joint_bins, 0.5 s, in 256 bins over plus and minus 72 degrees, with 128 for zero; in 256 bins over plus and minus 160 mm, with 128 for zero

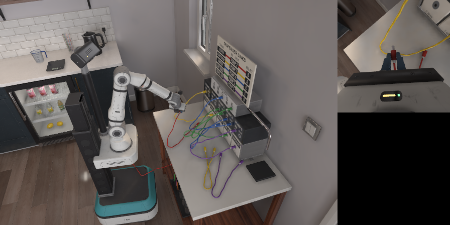R joints -3 10 122 44 40 -93, 515 129 894, 23 47 -85, 90 -45 0, 14. Torso joints 346. Base. Camera 334 -1244 1997, 6 78 -63, 99 -12 -6

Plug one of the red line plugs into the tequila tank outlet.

128 127 128 127 129 129 0 128 128 128 128
